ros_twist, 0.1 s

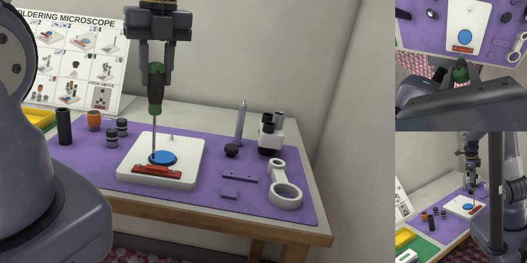R 384 29 1008, 0 0 -100, 78 -63 0, 31. Base. Camera -58 -331 1177, 78 46 -43, 54 -84 9

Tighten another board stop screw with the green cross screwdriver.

twist: {linear: {x: -0.015, y: 0.026, z: -0.003}, angular: {x: -0.01, y: 0.01, z: 1.86}}
gripper: {position: 0.021}
cmd_vel: {linear: {x: 0.000, y: 0.000}, angular: {z: 0.00}}
